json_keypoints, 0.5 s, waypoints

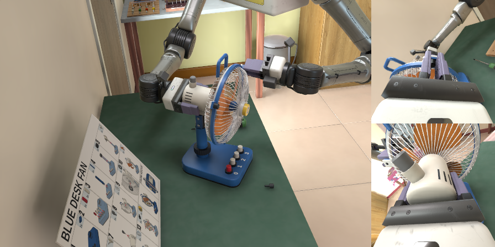R 446 217 238, -50 86 -8, 83 45 -34, 69. L 287 256 307, 50 -86 7, -39 -30 -87, 13. Base. Camera 983 1041 812, -42 -72 -55, -83 55 -9
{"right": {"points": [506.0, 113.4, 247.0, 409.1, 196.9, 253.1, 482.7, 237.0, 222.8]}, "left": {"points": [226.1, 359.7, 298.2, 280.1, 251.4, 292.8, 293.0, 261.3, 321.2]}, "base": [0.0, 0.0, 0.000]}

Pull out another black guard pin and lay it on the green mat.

{"right": {"points": [507.2, 112.6, 245.9, 414.0, 197.7, 251.4, 479.1, 233.9, 224.4]}, "left": {"points": [199.4, 393.8, 289.0, 256.8, 288.0, 285.5, 265.7, 294.2, 302.4]}}
